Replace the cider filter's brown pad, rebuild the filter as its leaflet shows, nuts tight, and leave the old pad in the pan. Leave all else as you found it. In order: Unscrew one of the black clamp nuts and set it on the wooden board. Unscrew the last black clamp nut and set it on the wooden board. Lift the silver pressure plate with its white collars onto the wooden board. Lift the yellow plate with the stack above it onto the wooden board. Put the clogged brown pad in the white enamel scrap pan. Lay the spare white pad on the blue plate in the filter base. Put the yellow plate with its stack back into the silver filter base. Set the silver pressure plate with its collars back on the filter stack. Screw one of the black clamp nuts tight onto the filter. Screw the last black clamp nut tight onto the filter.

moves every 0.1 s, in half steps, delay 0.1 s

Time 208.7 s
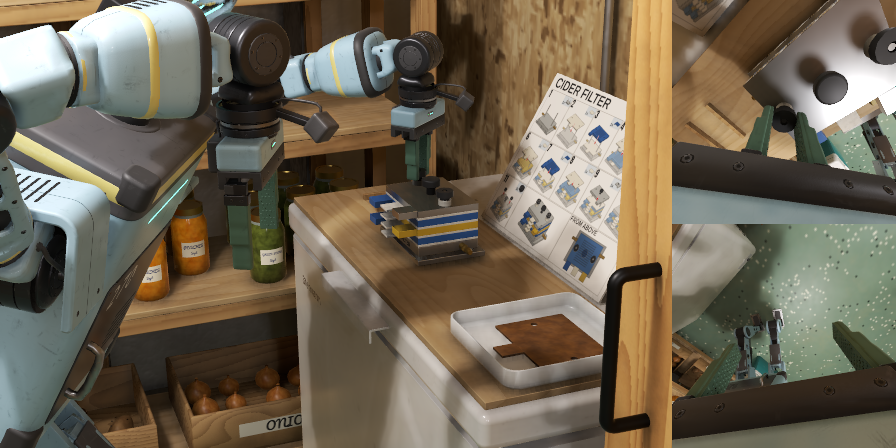C520 R474610538500600500483500402110e411557493 L532654723500600500436500423026e461616749

L500500500498620500500
L500500500498620502500
L500500500498618502500
L500500500498618502500
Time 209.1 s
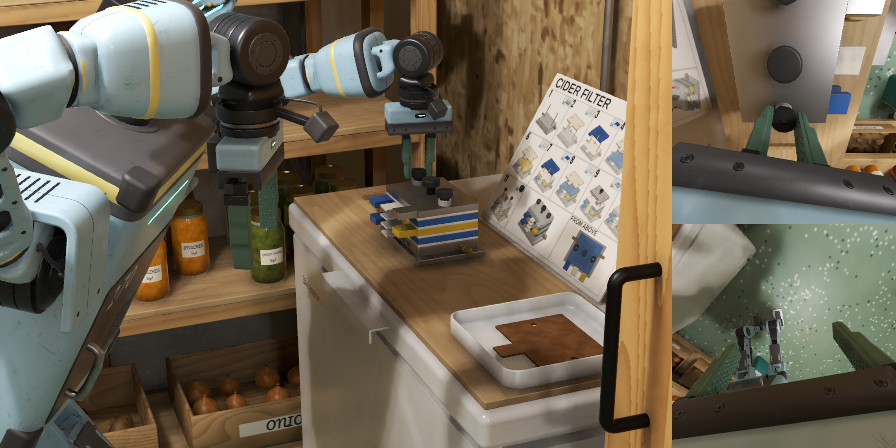C520 R474610538501600500483500402110e411557493 L532654723500600500400500501026e461617749

L500500500498618502500
L500500500498618502500e502496500
L500500500498618502500
L500500500500618500500
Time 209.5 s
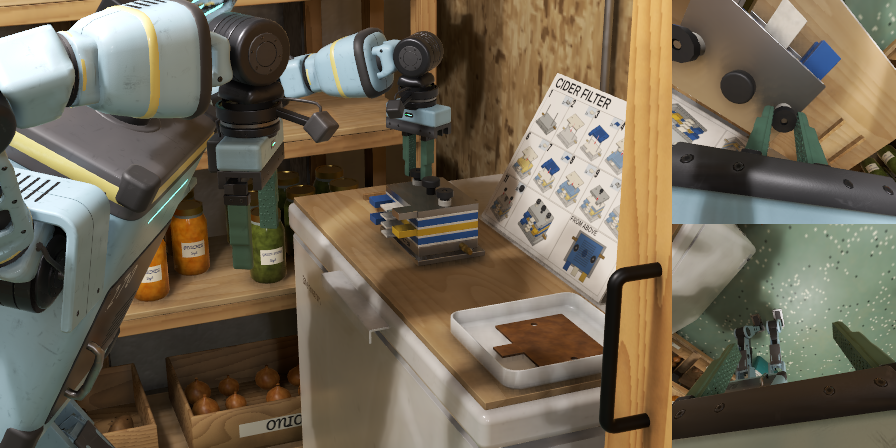C520 R474610538501600500483500402110e411557493 L532654723500600500437500578026e461617749

L500500500500620500500
L500500500500612500511
L500500500500568500500
L500500500500524500500
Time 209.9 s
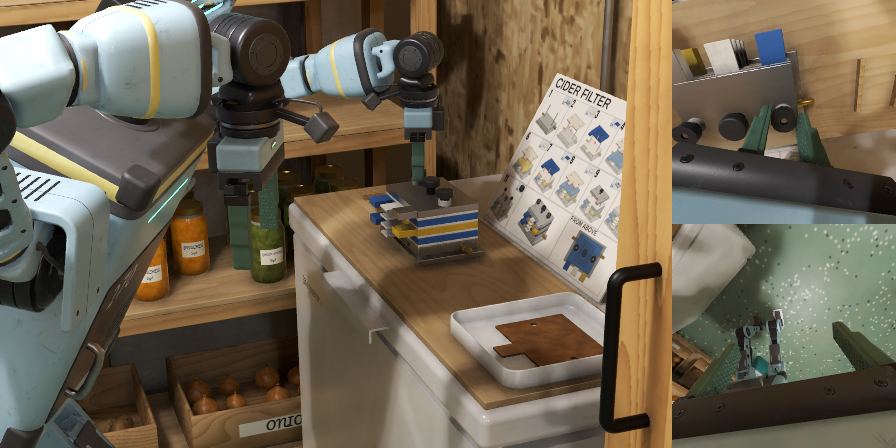C520 R474610538500600500483500402110e411557493 L532654723500600500514500599036e461617749

hold
hold
hold
L500500500500454500500e500494502
L500500500500408500500
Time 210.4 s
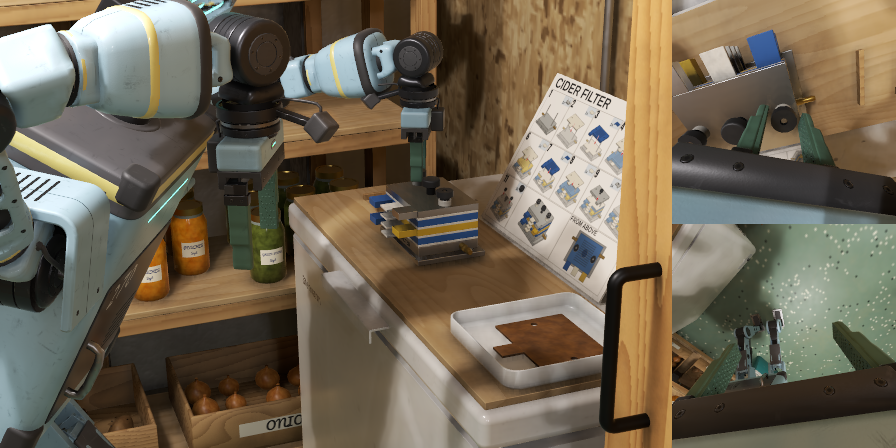C520 R474610538501600500483500402110e411557493 L532654723500600500518500598037e461617749

L500500500500390500500
L500500500500390500500
L500500502500388500500
L500500500500388500500
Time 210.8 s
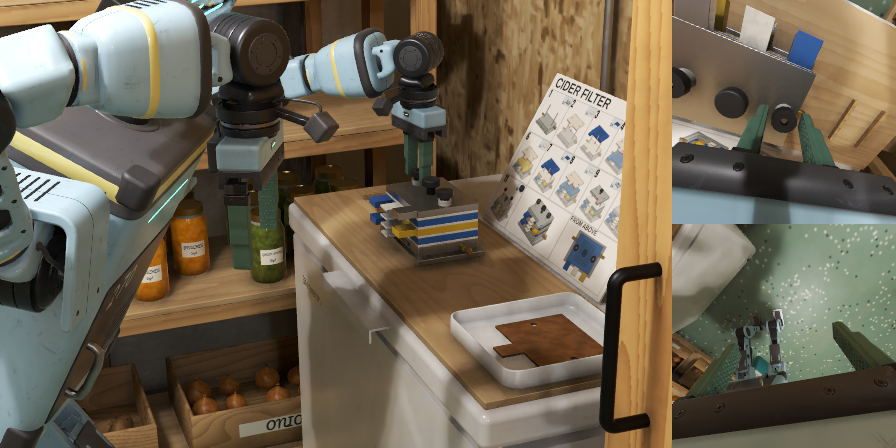C520 R474610538501600500483500402110e411557493 L532654723500600500447500585037e461617749

Re500502500 L500500500500390500500e500494500
L500500500502390502500
L500498500502388500500
L500500500500388500500
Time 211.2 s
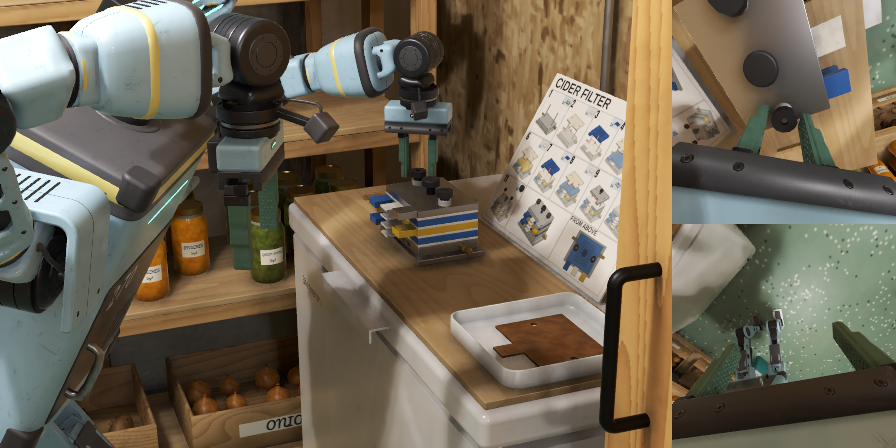C520 R474610538500600500483500402110e411557493 L532654724500600500402500518037e461616749

L500500500500388500500
L500502500500388500500
L500500500500390500500
L500500500500390500500e500496502
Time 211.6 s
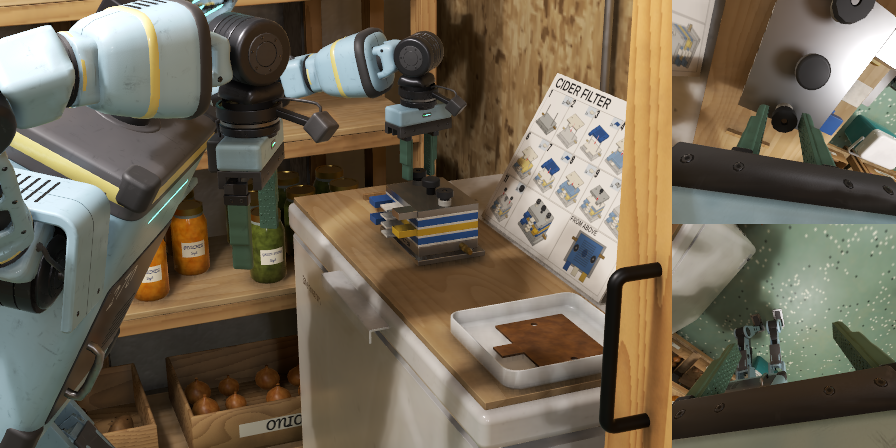C520 R474610538501600500483500402110e411557493 L532654723500600500421500438037e461617749

L500500500502388500500
L500500500502388500500
L500500500500390500500
L500500500500390500500
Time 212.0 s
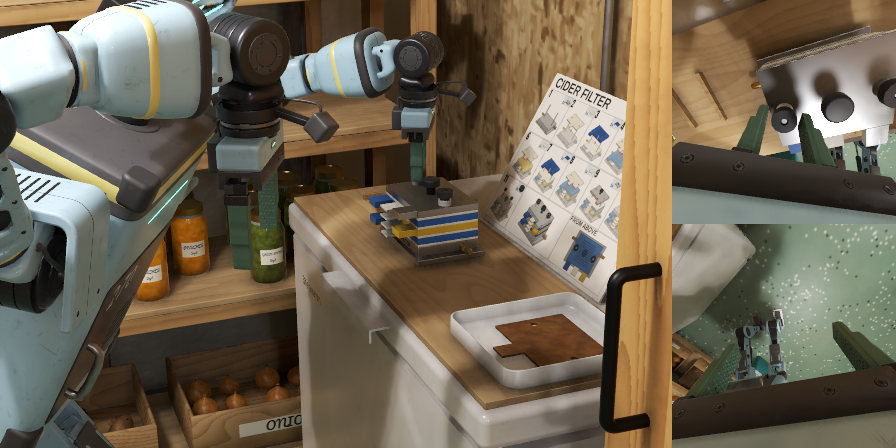C520 R474610538501600500483500402110e411557493 L532654723500600501493501400037e461617749

L500500500500388500500
L500500500500388500500e500494502
L500500500500390500500
L500500500500388500500
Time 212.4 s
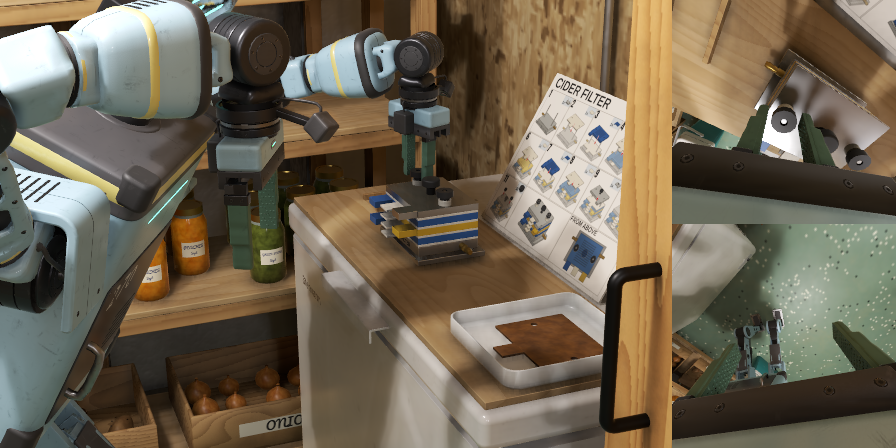C520 R474610538501600500483500402110e411557493 L532654723500600500569500427037e461617749

L500502500500388500500
L500500500502398500463
L500498500502436500500
L500500500500476500500
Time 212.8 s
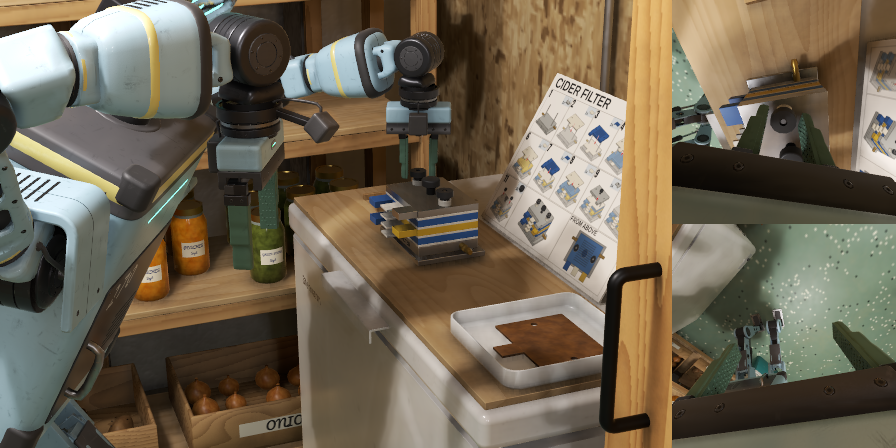C520 R474610538500600500483500402110e411557493 L532654724500600500600500500033e461617749

hold
L500500500500508500500
L500500500500550500500
L500500500498594500500
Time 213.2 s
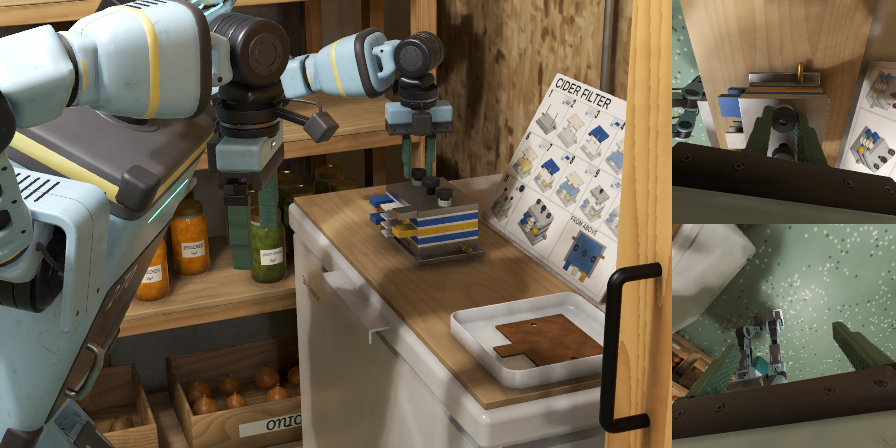C520 R474610538501600500483500402110e411557493 L532654723500600500600500508026e461617749

L500500500498614500500e498496502
L500500500498618500500
L500500500498618500500
L500500500498618500500
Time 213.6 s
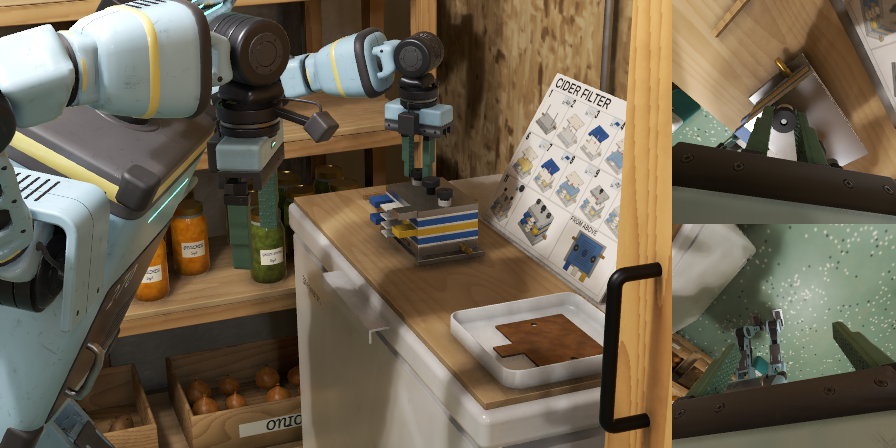C520 R474610538501600500483500402110e411557493 L532654723500600500577500436026e461617749

L500500500498620500500
L500500500498620500500e500496502
L500500500498618500500
L500500500498618502500
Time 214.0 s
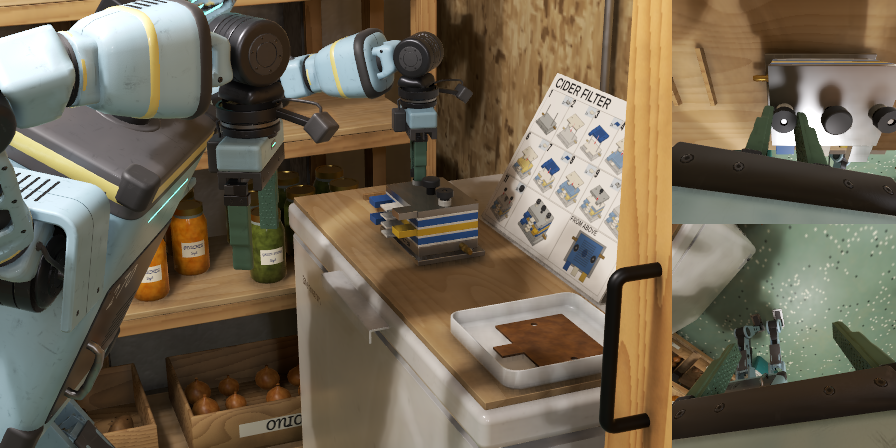C520 R474610538500600500483500402110e411557493 L532654723500600500498500400026e461617749

L500500500498618502500
L500500500498618500500
L500500502498618500500
L500500502498620502500e500496502
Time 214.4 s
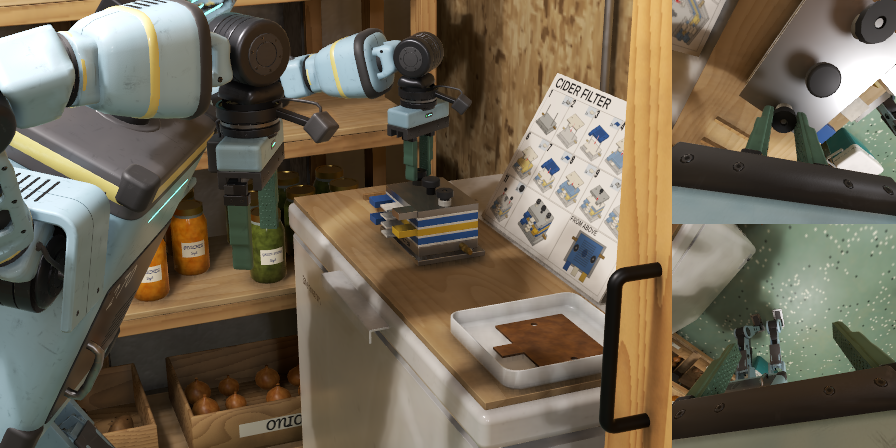C520 R474610538501600500483500402110e411557493 L532654723500600501422501438026e461617749

L500500502498620502500
L500500502498610502500
L500500502498568500500
L500500502500526500500
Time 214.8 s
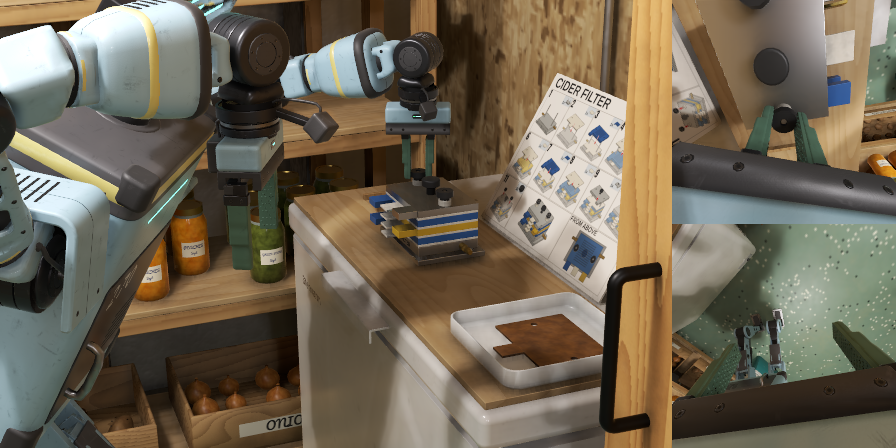C520 R474610538501600500483500402110e411557493 L532654723500600500402500519026e461617749

hold
hold
L500500502500538500500
L500500502500576500500
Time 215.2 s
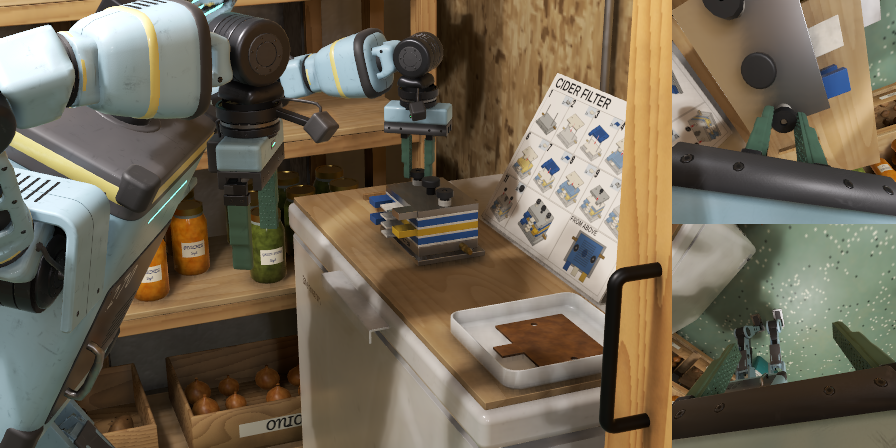C520 R474610538501600500483500402110e411557493 L532654723500600500405500530026e461617749

L500500502500592500500
L500500502500594500500
Re500502500 L500500502500594500500e500494500
L500500502500588502516
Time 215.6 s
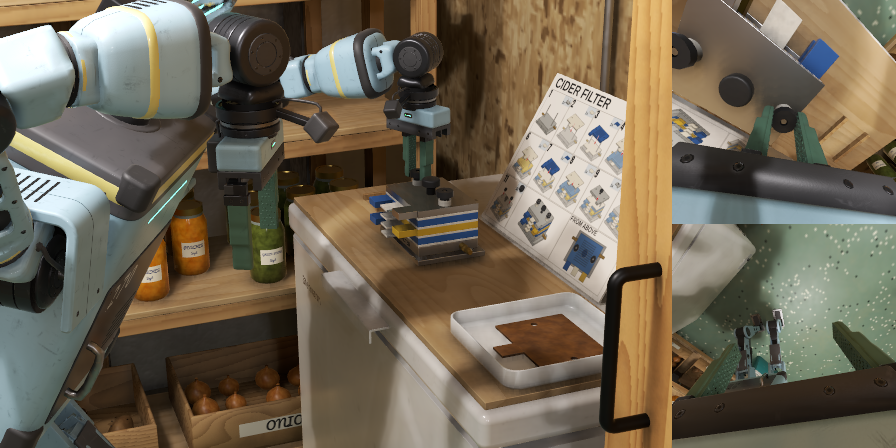C520 R474610538501600500483500402110e411557493 L532654723500600500439500580026e461617749

L500500502500556500500
L500500500500522500500
hold
hold
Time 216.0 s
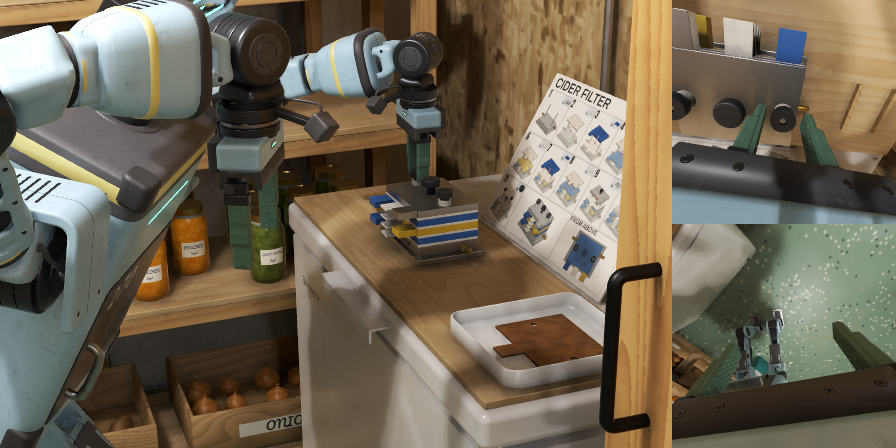C520 R474610538500600500483500402110e411557493 L532654724500600500477500597042e461617749

hold
L500490500
L500478500500500500540
L500466500500500500540
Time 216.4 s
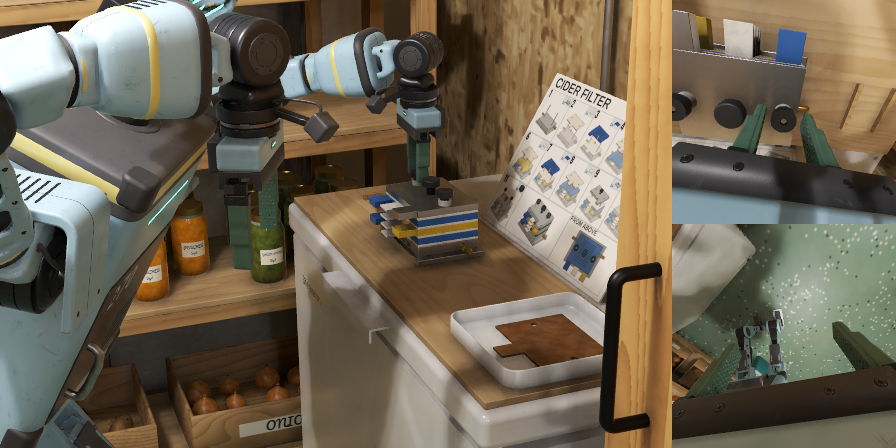C520 R474610538500600500483500402110e411557493 L532653724500600500477500597042e461616749

L500458500500494500540
L500456500500472500540
L498454498500448500532
L491452495500426500500
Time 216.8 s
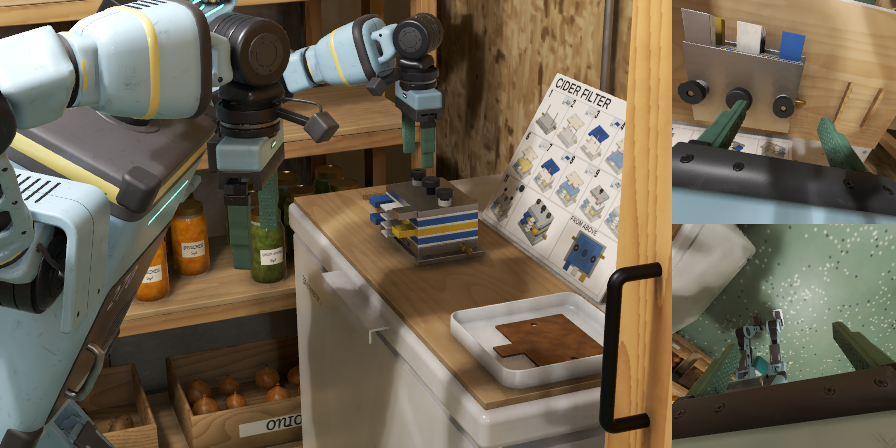C520 R474610538500600500483500402110e411557493 L532645724500600500469500595092e463615748

L483448493500412500500
Re498500500 L472452490500410500500e492480503
Re498500500 L464458489500414500500e479470507
L458466488500418502500e473470508
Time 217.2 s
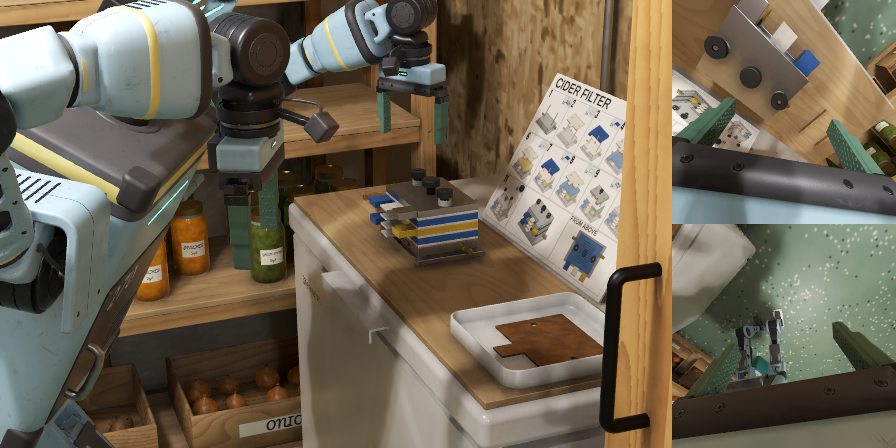C520 R474610538500600500483500402110e411557493 L528634722500600500420500560109e463612748

L457472486500422502500e473476508
L464478488500436500500e477484508
L474486492500456500500e483486505
L487492496500476502500
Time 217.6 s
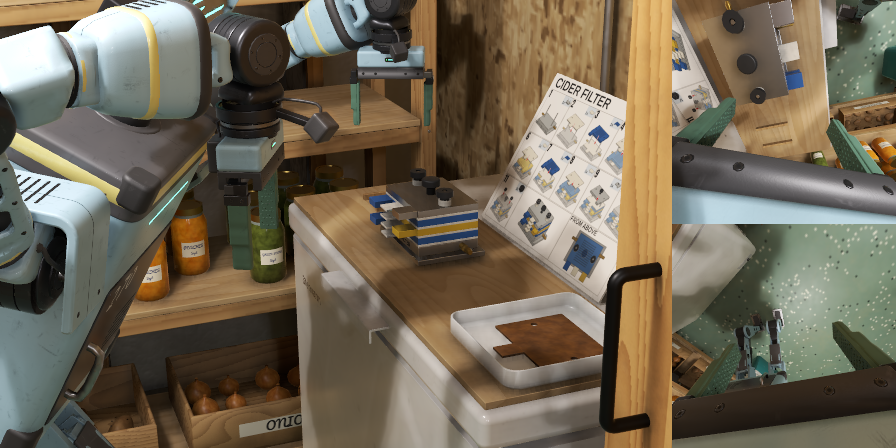C520 R474610538500600500483500402110e411557493 L520627719501600500400501508109e457607750

L496496499
hold
hold
hold
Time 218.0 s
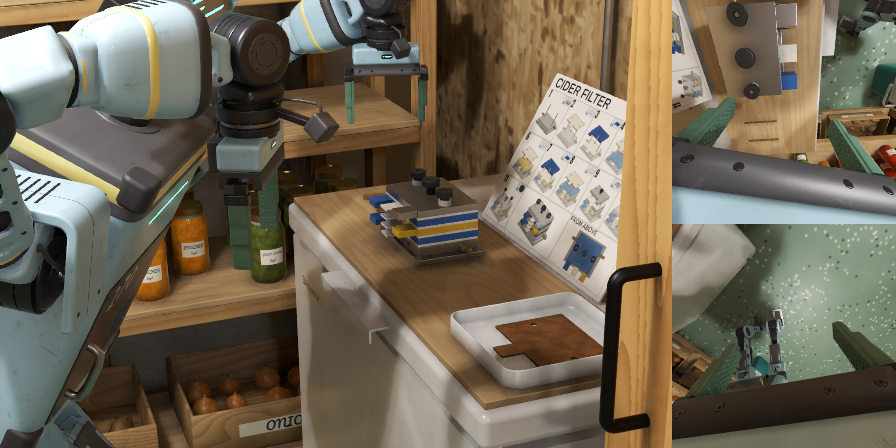C520 R474610538500600500483500402110e411557493 L518626719500600500400500497109e456606750

hold
hold
hold
hold
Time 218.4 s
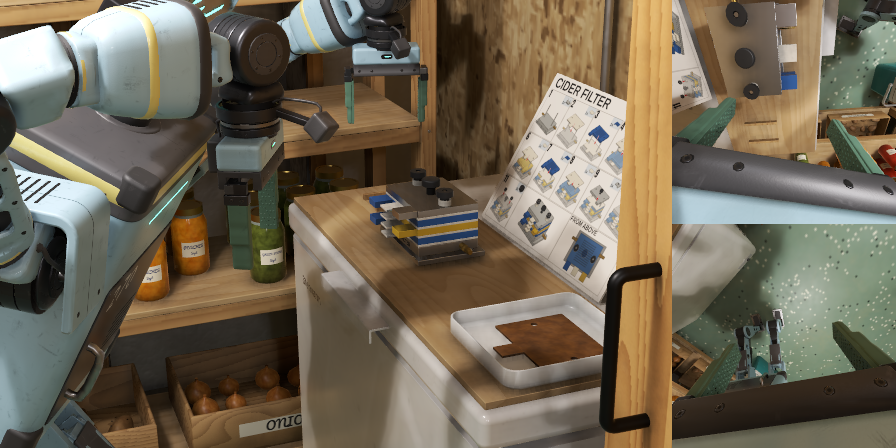C520 R474610538500600500483500402110e411557493 L518626719500600500400500497109e456606750

hold
hold
hold
hold
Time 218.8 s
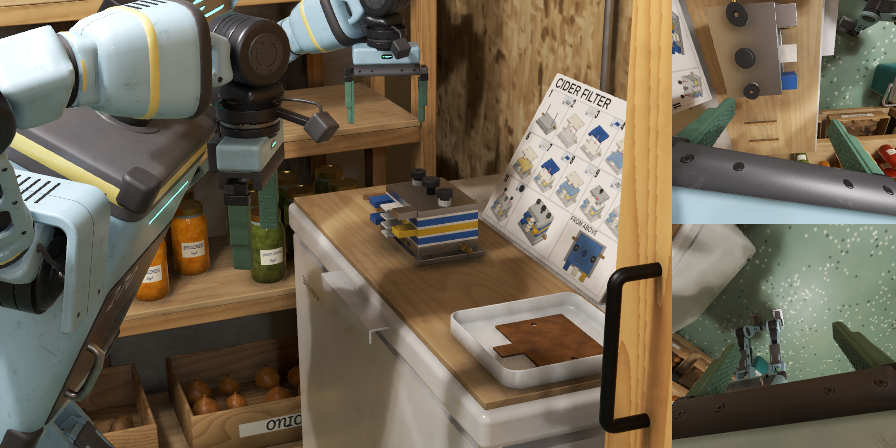C520 R474610538501600500483500402110e411557493 L518626719500600500400500497109e456606750

done
